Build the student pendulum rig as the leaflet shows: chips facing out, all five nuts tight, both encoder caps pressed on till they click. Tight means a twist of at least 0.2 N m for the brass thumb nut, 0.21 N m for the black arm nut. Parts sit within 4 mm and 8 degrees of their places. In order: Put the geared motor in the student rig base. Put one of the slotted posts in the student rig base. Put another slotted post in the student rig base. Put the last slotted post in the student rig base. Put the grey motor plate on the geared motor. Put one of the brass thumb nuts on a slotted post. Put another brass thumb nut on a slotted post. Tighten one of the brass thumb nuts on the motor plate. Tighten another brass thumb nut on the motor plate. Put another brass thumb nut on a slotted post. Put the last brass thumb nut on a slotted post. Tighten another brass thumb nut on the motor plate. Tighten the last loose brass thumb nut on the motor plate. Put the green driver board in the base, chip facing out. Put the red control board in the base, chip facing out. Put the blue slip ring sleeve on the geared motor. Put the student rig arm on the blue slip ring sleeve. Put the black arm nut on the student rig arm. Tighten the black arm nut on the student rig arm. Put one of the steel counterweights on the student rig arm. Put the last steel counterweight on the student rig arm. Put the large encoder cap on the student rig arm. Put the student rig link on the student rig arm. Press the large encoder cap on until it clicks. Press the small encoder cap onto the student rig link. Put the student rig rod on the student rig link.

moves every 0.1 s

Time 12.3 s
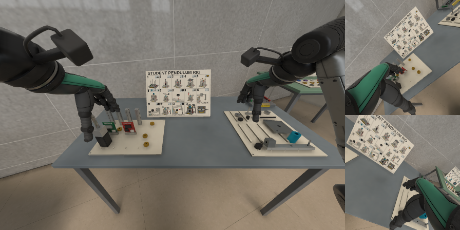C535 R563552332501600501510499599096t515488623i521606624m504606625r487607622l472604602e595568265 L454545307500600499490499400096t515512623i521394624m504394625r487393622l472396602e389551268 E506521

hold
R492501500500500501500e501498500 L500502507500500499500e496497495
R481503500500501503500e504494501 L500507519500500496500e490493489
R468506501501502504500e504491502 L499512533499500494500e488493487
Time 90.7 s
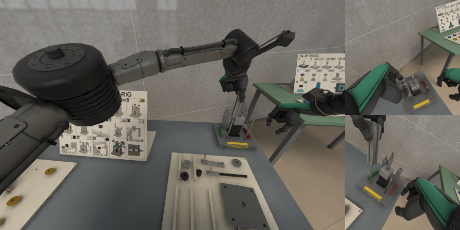C535 R601577336483598500498499600020t515522625i515571626m506544574r490541566l479539560e625543230 L563552349537593495490499401007t515469624i516440625m506455563r489457556l478459551e465515290 E506521

R500501499 L500509499e499508503
L500505500e498506502
L499506500e499505502
Le499503501
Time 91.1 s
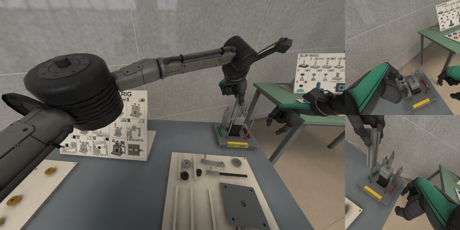C535 R601577336483598500498499600020t515522625i515571626m506544574r490541566l479539560e625542230 L563555349537593495490499401007t515469624i516440625m506455563r489457556l478459551e465518290 E506521

hold
hold
L500509499
L500520499
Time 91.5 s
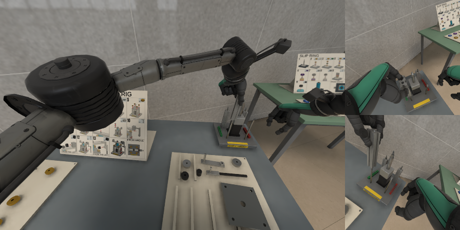C535 R601577336483598500498499600020t515522625i515571626m506544574r490541566l479539560e625542230 L564556349538593496490499401007t515469624i516440625m506455563r489457556l478459551e464519291 E506521

L499532500e497520506
L500540500e497524506
L500539500e497524505
L500536499e498525504
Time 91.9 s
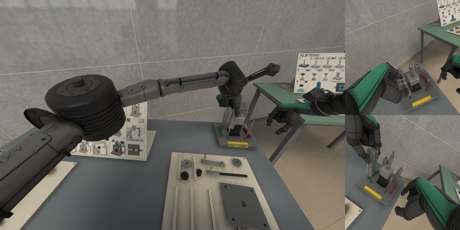C535 R601577336483598500498499600020t515522625i515571626m506544574r490541566l479539560e625542229 L563571348537593495490499401007t516469624i516440625m506455563r489457556l478459551e463527293 E506521

L499532499e499523503
L500528500
L500521500
L500515499
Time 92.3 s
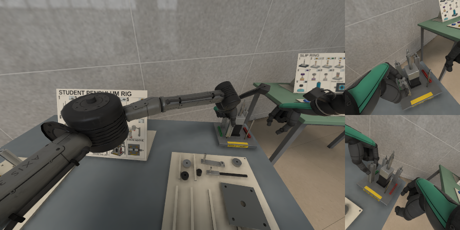C535 R601577336483598500498499600020t515522625i515571626m506544574r490541566l479539560e625542229 L563583348537593495490499401007t516469624i516440625m506455563r489457556l478459551e463535294 E506521

L499508500
Le500505500
hold
hold
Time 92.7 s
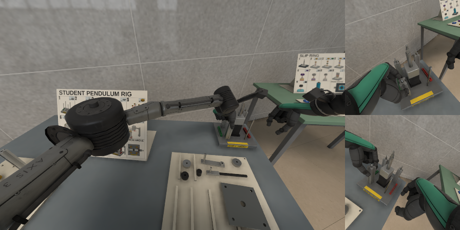C535 R601577336483598500498499600020t515522625i515571626m506544574r490541566l479539560e625542230 L563585348537593495490499401007t516469624i516440625m506455563r489457556l478459551e463537294 E506521

Lt500488496i502510497
Lt500496499i501503499
Lt500501500i500499500
Li499499500
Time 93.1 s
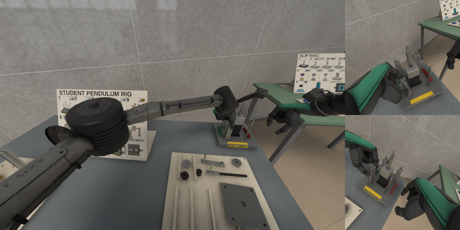C535 R601578336483598500498499600020t515522625i515571626m506544574r490541566l479539560e625542230 L563585348537593495490499401009t515471624i516439625m506455563r489457556l478459551e463537294 E506521

Lt500502500i499499500
Lt501502500i500498500
Lt501506500i500493500m500500502r500501501l500501501
Lt500506500i500492500m500499504r500501502l501502503
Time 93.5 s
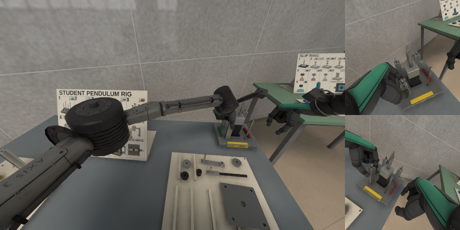C535 R601578336483598500498499600020t515522625i515571626m506544574r490541566l479539560e625542230 L563585348537593495490499401014t516474624i515435625m506455563r490457556l478459551e463537294 E506521

Lt499503500m500501505r500502506l501502505
Lm500502507r500501504l501501503
Ll500500502
Lm500501504r500502503l500500502
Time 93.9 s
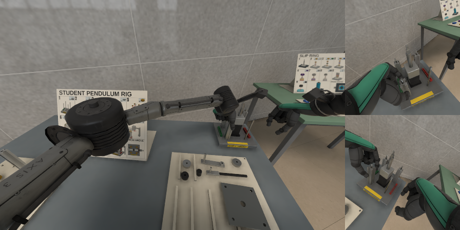C535 R601578336483598500498499600020t515522625i515571626m506544574r490541566l479539560e625542230 L563585348537593495490499401019t515477624i515429625m506456571r490459561l478461555e463537294 E506521

R499497500t500499500i500501500 L500497499m500500502
R494488499500501500500 L500487499m500500502r500501503
R487477498 L499473500l501500502
R480466498500501501500 L495461499
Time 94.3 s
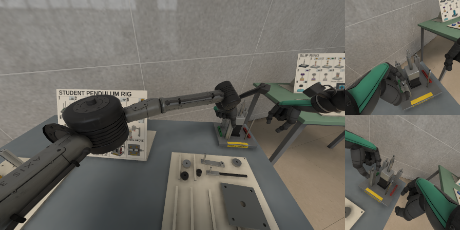C535 R598573336482598500499499600021t515522625i515572626m506544574r490541566l479539560e625541230 L563580348537593495490499401019t515477624i515429625m506457573r490461564l478461558e462535294 E506521

R473460497500501501500 L488456498r500499501
R464464496500502501500 L472463495500501501500r500499501l500500501e471481504
R455472495500503502500 L457473493e455484505
R449482495500503502500 L448480492500502501500
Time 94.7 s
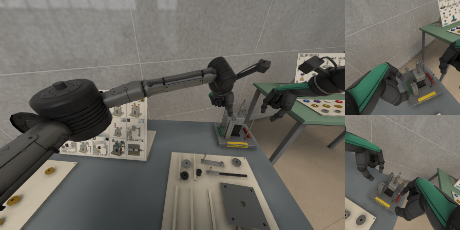C535 R584558334480598501502499600021t515522625i515572626m506544574r490541566l479539560e624540235 L552564347537593496489499401019t515477624i515429625m506457574r490460566l478461559e451527295 E506521

R447488495500503502500e494496517 L446483491500502502500
R446495494500503503500 L446486490500502502500
R446499493500503503500 L446489490500502502500
R446501494500503503500 L445493491500503502500e450499488
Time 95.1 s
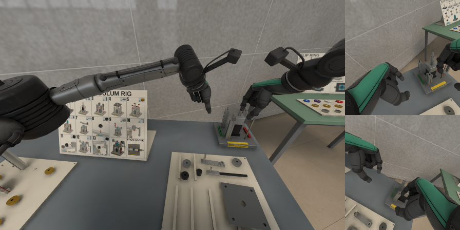C535 R561555332476597503507499600021t515522625i515572626m506544574r490541566l479539560e620539244 L530558343535594496487500401019t515477624i515429625m506457574r490460566l478461559e429526293 E506521

R446500495501503502500 L445496491e450500484
R445500494501503502500 L444497491499502501500e450503480
R445501493500503503500 L444499490499502502500e452506477
R446500494500503503500 L444499490499502502500e455506474
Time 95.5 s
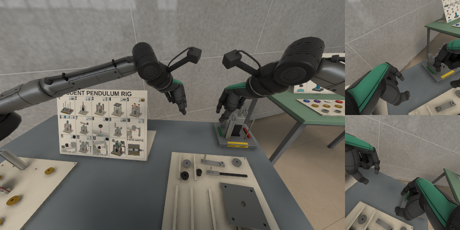C535 R537556330473596504511499599021t515522625i515572626m506544574r490541566l479539560e613539256 L506557339533594495484500401019t515477624i515429625m506457574r490460566l478461559e408527285 E506521

R446500494500503502500 L445501490499502502500e458505471
R446500494501503502500 L444501491500503502500e459507467
R446500494501503503500 L444500491e462506464
R446501494500503503500 L444500490499502502500e466507463
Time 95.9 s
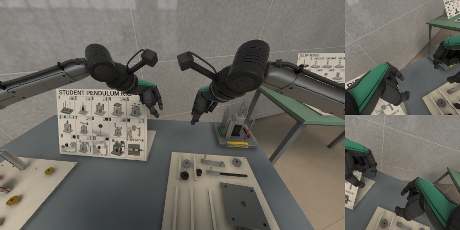C535 R514556327470595506516499599021t515522625i515572626m506544574r490541566l479539560e600538269 L483557335531595494481500402019t515477624i515429625m506457574r490460566l478461559e390529271 E506521

R446500494500503503500 L445499490499502502500e469507461
R446501494501503503500 L445500491500502502500e473507460
R445501494501503503500 L445501491500502501500e477505459
R446500494501503502500 L445501491499502502500
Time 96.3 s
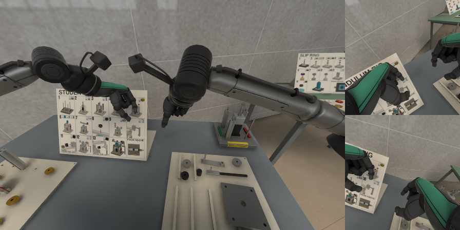C535 R491556325466594508520499598021t515522625i515572626m506544574r490541566l479539560e582537279 L459557331529595493478500402019t515477624i515429625m506457574r490460566l478461559e378532254 E506521

R446501494501503502500 L444501491500502502500
R446505494500503503500 L445502491500502502500
R447507494500503503500e453498508 L445502490500502501500
R451514494501503503500e457500504 L446503491500502501500
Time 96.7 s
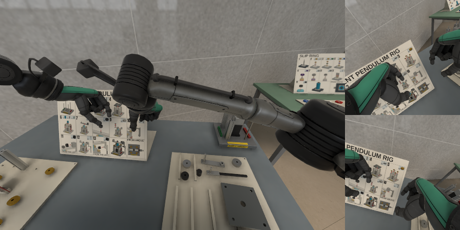C535 R467558323463593509524500597021t515522625i515572626m506544574r490541566l479539560e561536284 L436558327527596493476500403019t515477624i515429625m506457574r490460566l478461559e373534237 E506521

R455520495501502503500e462498501 L449503491500502502500
R464522496501502502500e472491499 L457502492
R476520497e481486499 L467502494499501501500
R489512499500501501500e491490499 L482501497
